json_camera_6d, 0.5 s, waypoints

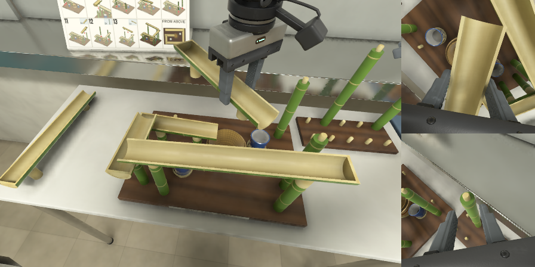R 443 -185 427, -50 3 87, 72 -54 43, 34. L 70 -80 370, 0 62 78, -83 43 -35, 51. Base. Head 8 52. Camera 513, 0 -62 -78
{"right": {"position": [0.443, -0.185, 0.427], "rotation": [-0.482, -0.840, -0.251, 0.721, -0.542, 0.432], "gripper": 0.034}, "left": {"position": [0.070, -0.080, 0.370], "rotation": [0.558, 0.650, -0.516, -0.830, 0.433, -0.351], "gripper": 0.051}, "base": [0.000, 0.000, 0.000], "head": [0.136, 0.899]}

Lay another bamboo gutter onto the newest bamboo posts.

{"right": {"position": [0.443, -0.185, 0.427], "rotation": [-0.481, -0.840, -0.252, 0.720, -0.543, 0.432], "gripper": 0.034}, "left": {"position": [0.181, -0.066, 0.329], "rotation": [0.068, 0.780, -0.623, -0.998, 0.051, -0.045], "gripper": 0.041}, "base": [0.000, 0.000, 0.000], "head": [0.134, 0.898]}
